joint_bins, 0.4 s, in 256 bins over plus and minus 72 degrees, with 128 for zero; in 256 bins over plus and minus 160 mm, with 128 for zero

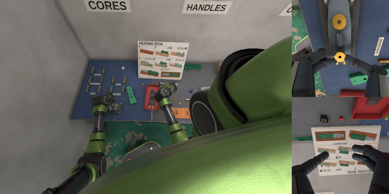R joints 13 -16 103 -63 -62 -36, 476 -430 151, 72 -39 -57, 46 89 -3, 53, tips 0 -36 133, 12 35 134, -12 35 134. L joints -22 9 77 13 -49 159, 539 19 52, -1 1 -100, 79 -61 -1, 15, tips 0 17 129, 12 -17 130, -12 -14 130. Torso joints 750. Base. Head -28 63. Camera 87 -31 945, 40 -21 -89, -48 -88 0

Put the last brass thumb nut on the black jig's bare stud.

128 128 128 128 128 128 108 128 128 128 128 128 128 128 128 128 133 131 125 152 116 85 1 128 128 128 128 128 128 128 127 128 128 128 128 128 128 128
